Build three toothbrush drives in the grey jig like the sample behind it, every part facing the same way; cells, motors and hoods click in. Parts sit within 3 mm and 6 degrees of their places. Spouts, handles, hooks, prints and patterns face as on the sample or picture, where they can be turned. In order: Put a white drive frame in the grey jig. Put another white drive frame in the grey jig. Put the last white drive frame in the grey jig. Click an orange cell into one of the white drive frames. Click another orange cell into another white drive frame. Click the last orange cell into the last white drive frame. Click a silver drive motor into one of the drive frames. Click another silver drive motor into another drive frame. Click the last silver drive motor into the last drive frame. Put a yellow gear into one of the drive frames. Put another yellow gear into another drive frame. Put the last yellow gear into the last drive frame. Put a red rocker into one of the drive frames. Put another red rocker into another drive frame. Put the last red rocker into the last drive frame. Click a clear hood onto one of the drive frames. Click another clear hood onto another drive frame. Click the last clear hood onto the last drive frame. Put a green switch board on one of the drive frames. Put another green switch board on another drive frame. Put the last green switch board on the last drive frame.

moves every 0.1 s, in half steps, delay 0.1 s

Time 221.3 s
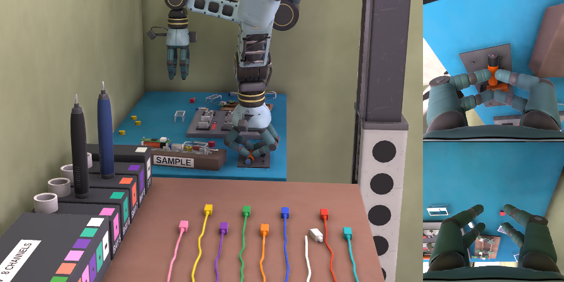C518 R473609761500600501509499600031t518476631i519524631m481524631r481477631e548564749 L521631632504599513404500529004t519509609i519489609m481494608r481507608e524523572

L498454508500510500500
L497432518500524500500
L493428536500552500500
L488440557500582500500e449484524
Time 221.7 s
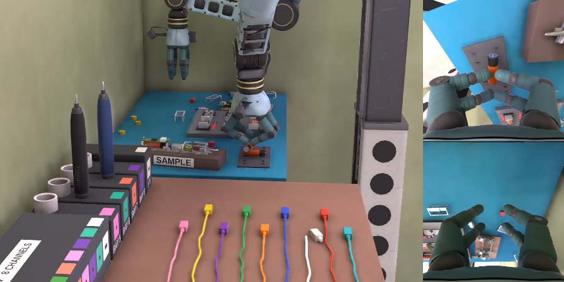C518 R473609761500600501509499600031t518476631i519524631m481524631r481477631e548564749 L521622634505599513407500538004t519509609i519489609m481494608r481507608e525519570

L481458573500610500500e414498558
L475474583500626500500e393502584
L470484585500634500500
L468490585500638500500
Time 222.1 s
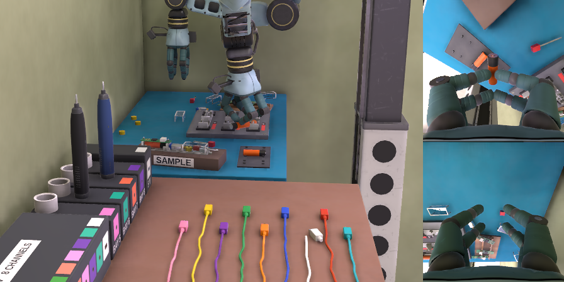C518 R473609761500600501509499600031t518476631i519524631m481524631r481477631e548564749 L517615646512599507450500587004t519509609i519489609m481494608r481507608e513518577

L461494584500638500500
L457498584500638500500
L453504584500638500500e435486631
L448506586500638500500
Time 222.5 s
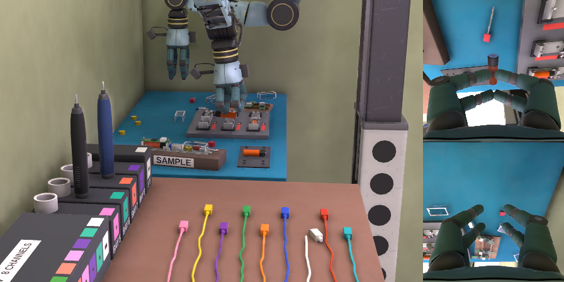C518 R473609761500600501509499600031t518476631i519524631m481524631r481477631e548564749 L509614663513599494541500591004t519509609i519489609m481494608r481507608e493517603

L444510588500638500500
L442512590500636500500
L444516588502628502500
L451518582502614502500
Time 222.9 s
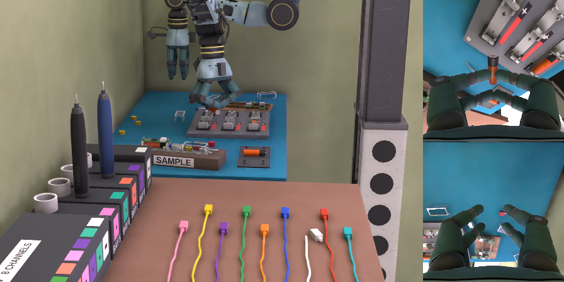C518 R473609761500600501509499600031t518476631i519524631m481524631r481477631e548564749 L498616678505599486595500532004t519509609i519489609m481494608r481507608e488516625

L465524562502584502500
L478530539502556500500
L489528518502528500500
L496522506
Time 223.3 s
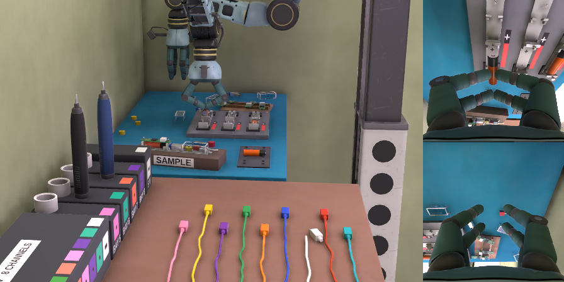C518 R473609761500600501509499600031t518476631i519524631m481524631r481477631e548564749 L493620687499599485600500493004t519509609i519489609m481494608r481507608e489518634

L500514500
hold
hold
hold
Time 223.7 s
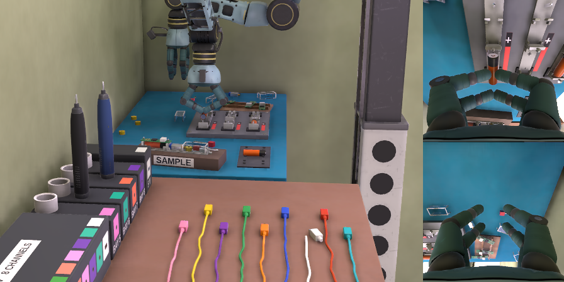C518 R473609761500600501509499600031t518476631i519524631m481524631r481477631e548564749 L492622687499599486600500491004t519509609i519489609m481494608r481507608e490520636

hold
L502502500
L502504500
L502506498
L502510498
L502514498
L502514498
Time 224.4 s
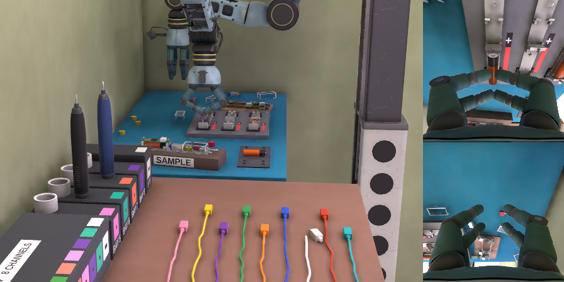C518 R473609761500600501509499600031t518476631i519524631m481524631r481477631e548564749 L492623687499599486600500491004t519509609i519489609m481494608r481507608e490520636

L502512498
L502510498
L502510498
L502512498
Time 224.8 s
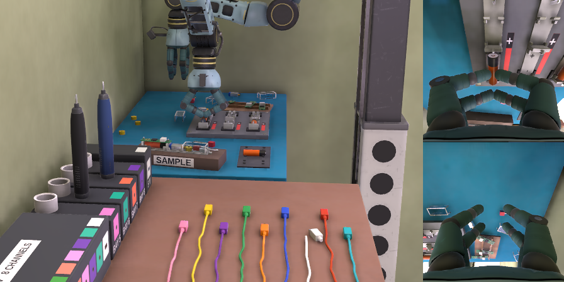C518 R473609761500600501509499600031t518476631i519524631m481524631r481477631e548564749 L493625687499599486600500491004t519509609i519489609m481494608r481507608e491521636

L502510500
hold
hold
L502506500
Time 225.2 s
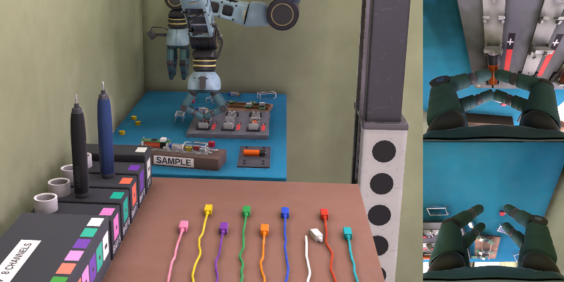C518 R473609761500600501509499600031t518476631i519524631m481524631r481477631e548564749 L493626687499599486600500491003t519509609i519490609m481494608r481507608e491522637

L502510500
L502516500
L502522498e508520498
L500526498e510526498
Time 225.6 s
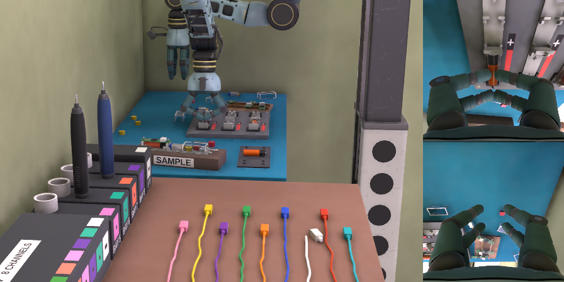C518 R473609761500600501509499600031t518476631i519524631m481524631r481477631e548564749 L493627687499599486600500491003t519509608i519489609m481494608r481507608e491523637

L500526498e510524498
L502526498e510522502
L502526498
hold
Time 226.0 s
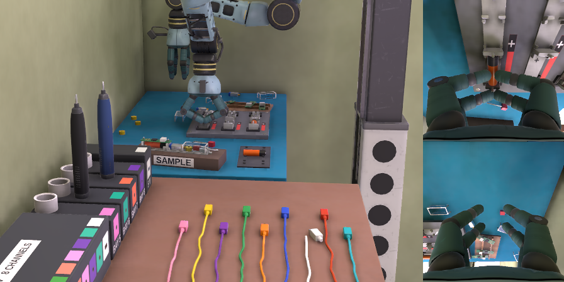C518 R473609761500600501509499600031t518476631i519524631m481524631r481477631e548564749 L493629687499599488600500491004t519509606i519489606m481494608r481507608e492526635

hold
hold
L500514498t500499500i500503500m500501499r500499499
L500506498t500500501i500500501m500501500r500501500
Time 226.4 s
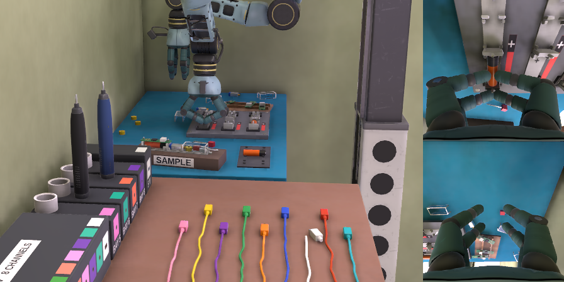C518 R473609761500600501509499600031t518476631i519524631m481524631r481477631e548564749 L493629687499599489600500491004t519509606i519489606m481494608r481507608e492526635

L500500498t500502500i500498500m500498500r500502500
L502494498t500504500i500495500m500496500r500504500
L502492500t500508501i500492501m500489500r500509500
Lt500506502i500496502r500508501
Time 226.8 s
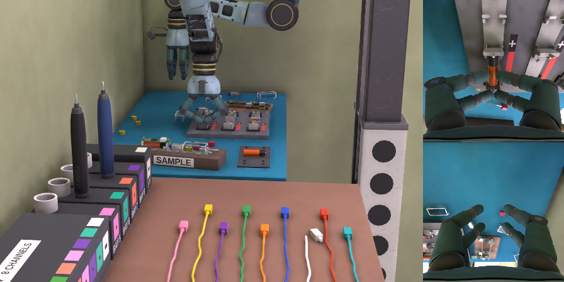C518 R473609761500600501509499600031t518476631i519524631m481524631r481477631e548564749 L492628687499599487600500491010t519512606i519486606m481491608r481510608e492526635

Lt500504502i500498502m500492501r500506501
Lt500502502i500499502
hold
L502500498
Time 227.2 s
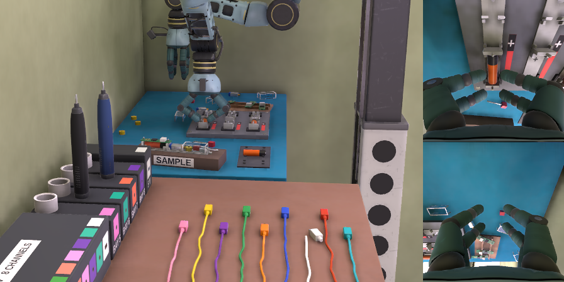C518 R473609761500600501509499600031t518476631i519524631m481524631r481477631e548564749 L492628687499599486600500491019t519517609i519482608m481482609r481517609e492525635

L506492492500496500500
L511480484500488500500
L526456459500468500500
L545438432500446500500r500501500
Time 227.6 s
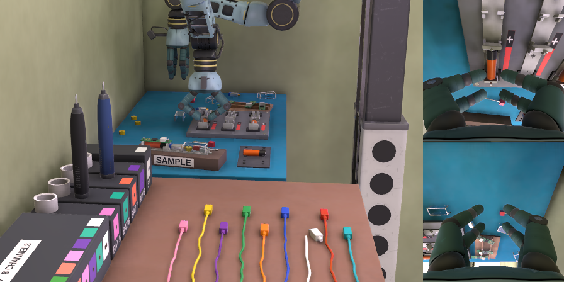C518 R473609761500600501509499600031t518476631i519524631m481524631r481477631e548564749 L494625685499599486600500495020t519518609i519482609m481482609r481517609e491524634

L566436401500420500500
L583450380500400500500
L593472370498386500500
L595490368498382498500
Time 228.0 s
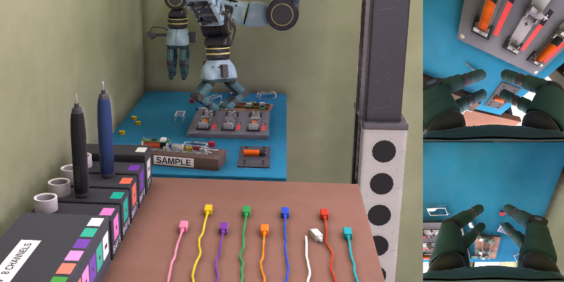C518 R473609761500600501509499600031t518476631i519524631m481524631r481477631e548564749 L505615668505599488591500542020t519518609i519482609m481482609r481518609e490518616

L595506370498380498500e587522336
L589516376500384498500
L576522391498398498500
L560526411498418500500e602508402
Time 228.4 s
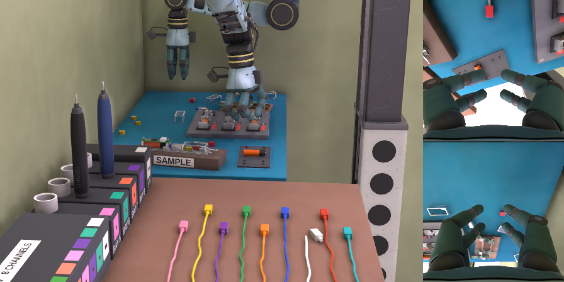C518 R473609761500600501509499600031t518476631i519524631m481524631r481477631e548564749 L521615646512599495540500591020t519518609i519482609m481482609r481518609e503520588

L540534442498446500500e574512441
L523540467498470500500
L509536488
L504526496500496500500
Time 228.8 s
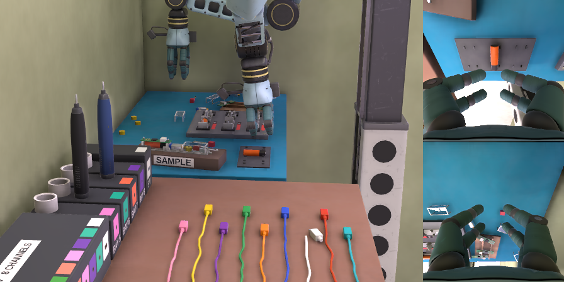C518 R473609761500600501509499600031t518476631i519524631m481524631r481477631e548564749 L527621636514599498510500600020t519518609i519482609m481482609r481518609e517522576

L502514500
hold
L502504500
hold
hold
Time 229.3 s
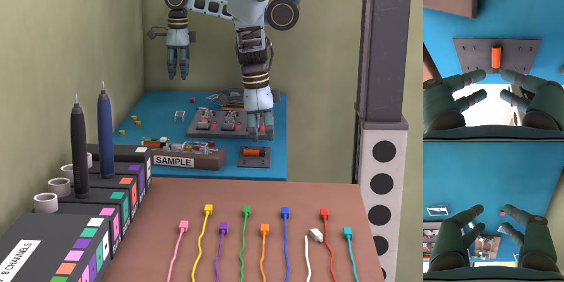C518 R473609761500600501509499600031t518476631i519524631m481524631r481477631e548564749 L527624636514599499509500600020t519518609i519482609m481482609r481518609e517523576

hold
L502510504
L502520506
L502532506
L502538504
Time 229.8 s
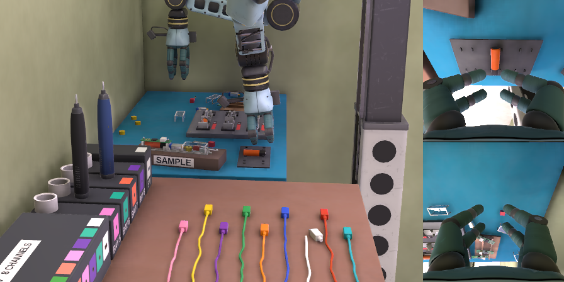C518 R473609761500600501509499600031t518476631i519524631m481524631r481477631e548564749 L527626636514599499509500600020t519518609i519482609m481482609r481518609e517524577

L502532504
L502522502
L502512502
L502508500
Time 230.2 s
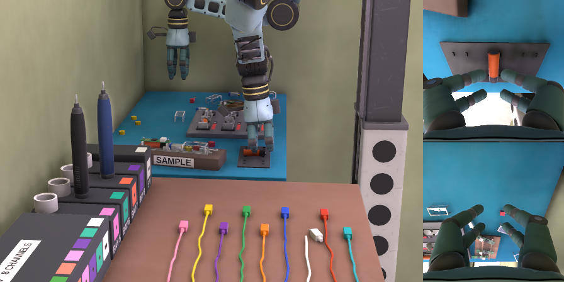C518 R473609761500600501509499600031t518476631i519524631m481524631r481477631e548564749 L528631637514599499509500600020t519518609i519482609m481482609r481518609e516528580

hold
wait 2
Lt500495500i500505500m500505500r500495500
hold
Lt500495500m500505500r500495500
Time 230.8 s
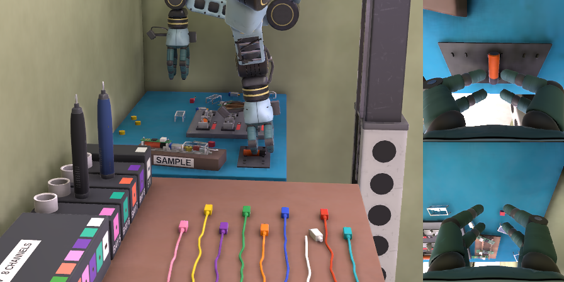C518 R473609761500600501509499600031t518476631i519524631m481524631r481477631e548564749 L528631637514599499509500600018t519517609i519483609m481483609r481517609e516528580

Lt500495500i500505500m500505500r500495500
Lt500495500i500505500m500505500r500495500
Lt500495500m500505500r500495500
Lt500501500i500505500m500505500r500495500
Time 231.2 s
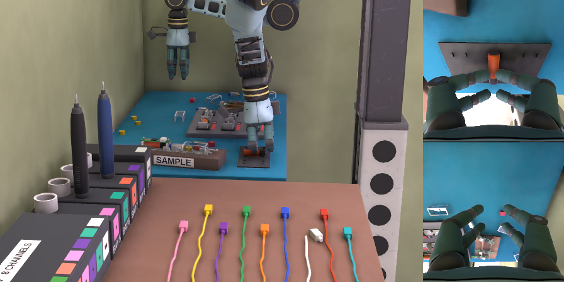C518 R473609761500600501509499600031t518476631i519524631m481524631r481477631e548564749 L528631637514599499509500600004t519509609i519489609m481490609r481510609e516528580

Li500500499m500505500r500495500
Lt500498498i500502498m500501499r500499499
Lt500493496i500505496m500504496r500496496
Lt500494497i500506496m500505495r500495495
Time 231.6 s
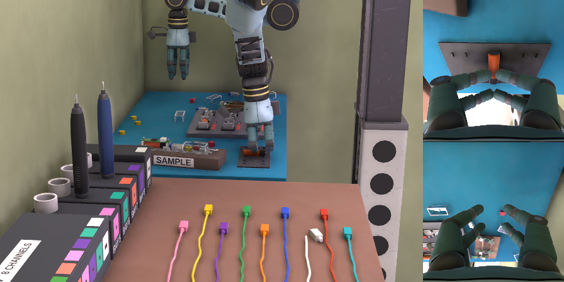C518 R473609761500600501509499600031t518476631i519524631m481524631r481477631e548564749 L528631637514599499509500600004t519510609i519490609m481493609r481507609e516528580

hold
Li500507495r500496497
hold
hold
L500494500
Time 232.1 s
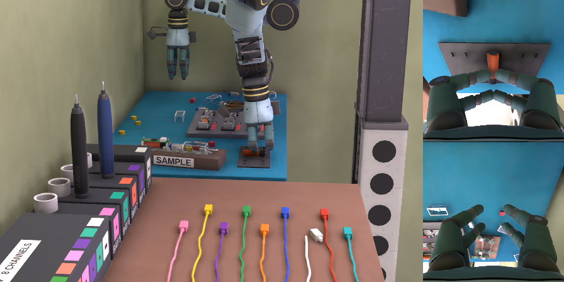C518 R473609761500600501509499600031t518476631i519524631m481524631r481477631e548564749 L528631637514599499509500600004t519509609i519489609m481494607r481506607e516528580

L500482502
L498460512500492500500
L495442530500480500500
L487440565500452500500
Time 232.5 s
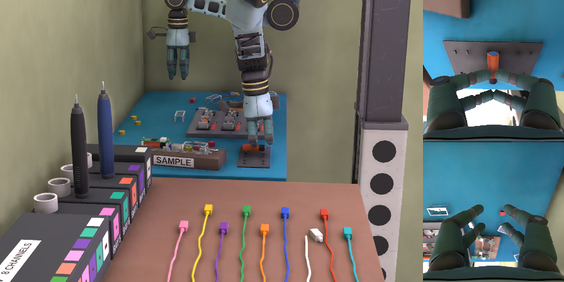C518 R473609761500600501509499600031t518476631i519524631m481524631r481477631e548564749 L527626638513599499506500600004t519509609i519489609m481494607r481506607e516526578

L478452601500426500500e472520537
L466468638500398498500e461546568
L457482660500382500500e462566592
L451496670500372500500e474578605
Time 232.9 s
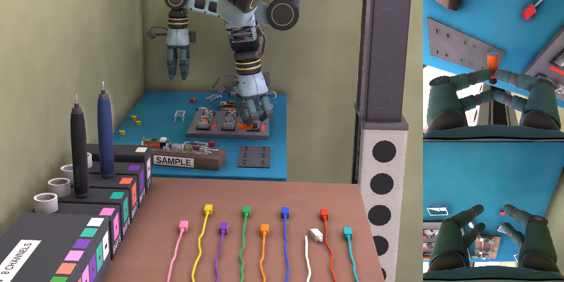C518 R473609761500600501509499600031t518476631i519524631m481524631r481477631e548564749 L521618660512599506452501588004t519509609i519489609m481494607r481506607e510532588

L449506670500370500500e487580615
L450512656502378500500e499572612
L456516634502392502500
L468518593502422502500
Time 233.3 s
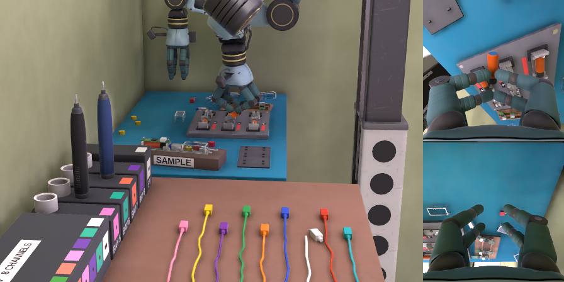C518 R473609761500600501509499600031t518476631i519524631m481524631r481477631e548564749 L513619685507599512408502540004t519509609i519489609m481494607r481506607e509542603

L480520559502450502500
L491516526500476502500
L496512510500490502500
L500508500
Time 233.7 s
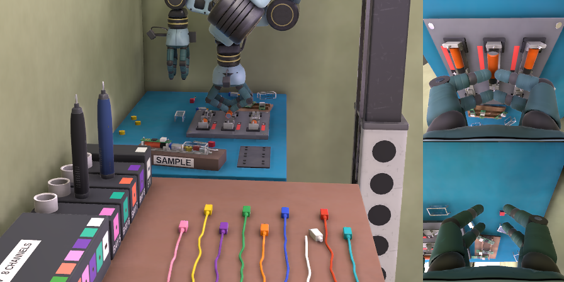C518 R473609761500600501509499600031t518476631i519524631m481524631r481477631e548564749 L509621696503599513401501511004t519509609i519489609m481494607r481506607e510549614

L502506500502500502500
hold
L502504498
hold
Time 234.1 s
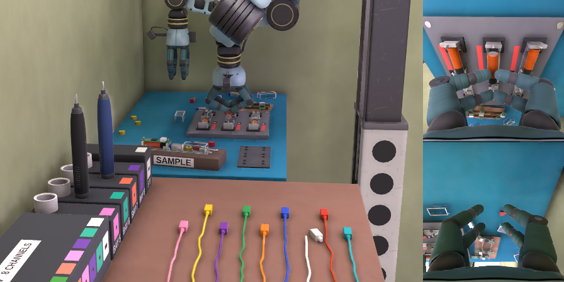C518 R473609761500600501509499600031t518476631i519524631m481524631r481477631e548564749 L509622696502599514401500510004t519509609i519489609m481494607r481506607e511549614

hold
hold
hold
L500504500500496500500
L500508500
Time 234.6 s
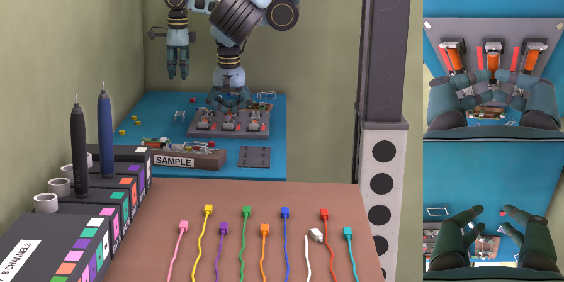C518 R473609761500600501509499600031t518476631i519524631m481524631r481477631e548564749 L509622696502599514401500510004t519509609i519489609m481494607r481506607e511549614

L500512500500496502500
L500512500
L500512500
L500510498
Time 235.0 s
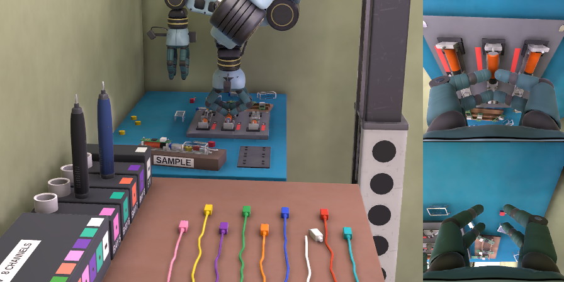C518 R473609761500600501509499600031t518476631i519524631m481524631r481477631e548564749 L509624696501599514400500508004t519509609i519489609m481494607r481506607e512550615

L502512498
L502512498
L502510500
hold
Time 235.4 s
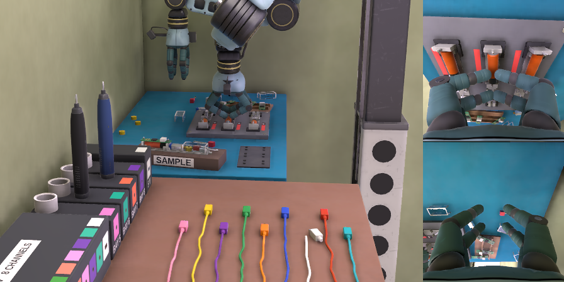C518 R473609761500600501509499600031t518476631i519524631m481524631r481477631e548564749 L509626695501599514400500508004t519509609i519489609m481494607r481506607e512550615

hold
hold
L502506500
L502510500
L502516500
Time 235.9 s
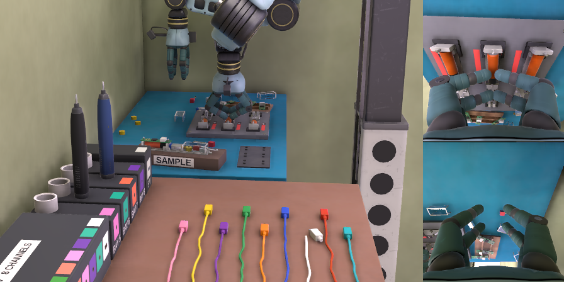C518 R473609761500600501509499600031t518476631i519524631m481524631r481477631e548564749 L509626696501599514400500508004t519509609i519489609m481494607r481506607e512550615

L502522500
L502526500
L502526498
L502526498
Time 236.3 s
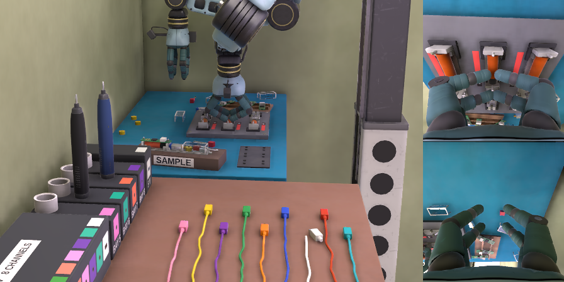C518 R473609761500600501509499600031t518476631i519524631m481524631r481477631e548564749 L509628696501599514400499508004t519509608i519489608m481494607r481506607e513551616

L502526498
hold
hold
hold
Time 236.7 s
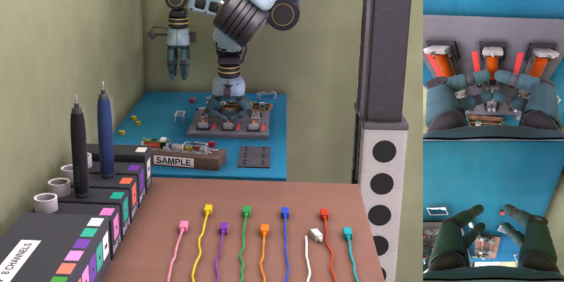C518 R473609761500600501509499600031t518476631i519524631m481524631r481477631e548564749 L509629696500599513400499508004t519509606i519488606m481494607r481506607e513551617

L502518498t500498500i500504500m500502499r500498499
L502514498t500500501i500500501m500499500r500501500
L502506498t500502500i500498500m500498500r500502500
L502498498t500504501i500496501m500496500r500504500
L502492498t500508501i500492501m500490500r500510500
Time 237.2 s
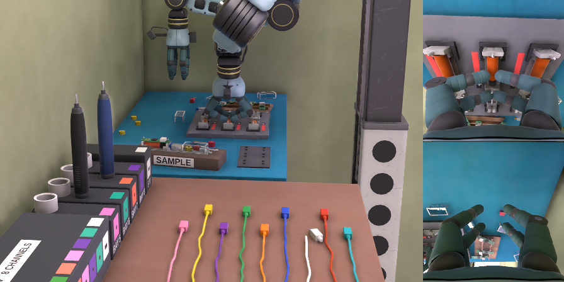C518 R473609761500600501509499600031t518476631i519524631m481524631r481477631e548564749 L509629696501599513400500508007t519510606i519487606m481493608r481507607e513551616

L502490498t500507502i500493502m500490501r500511501
Li500498502r500507501
hold
Lr500501501
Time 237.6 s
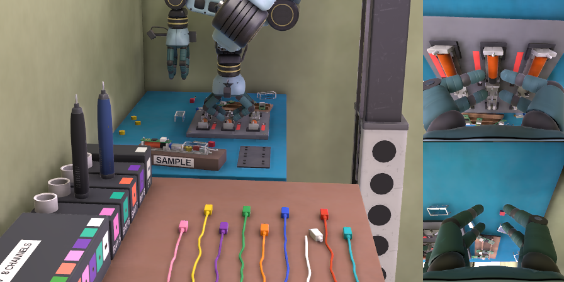C518 R473609761500600501509499600031t518476631i519524631m481524631r481477631e548564749 L509628696501599514400500508019t519518608i519482608m481482609r481518608e513551615

Li500500501
hold
L502498500
L502486500
L502470500500500498500
L502450500
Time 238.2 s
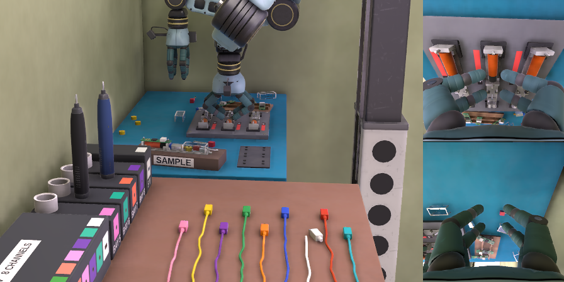C518 R473609761500600501509499600031t518476631i519524631m481524631r481477631e548564749 L509626696501599514400500508020t519518608i519482609m481482609r481518609e512550615

L502438500
L500444500
L500462500
L502480500
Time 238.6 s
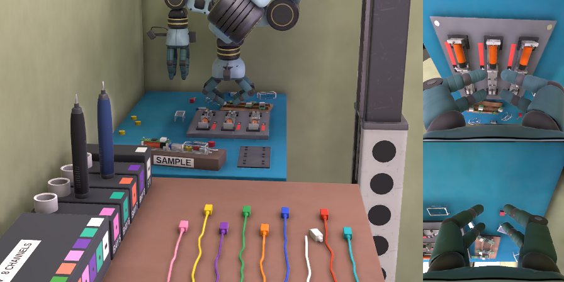C518 R473609761500600501509499600031t518476631i519524631m481524631r481477631e548564749 L509615696502599514400500508020t519518608i519482609m481482609r481518609e510548613

hold
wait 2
Lt500501501i500500501m500499501
Lt500506508i500495508m500494508r500506508
Lt500519519i500480519m500480519r500520519
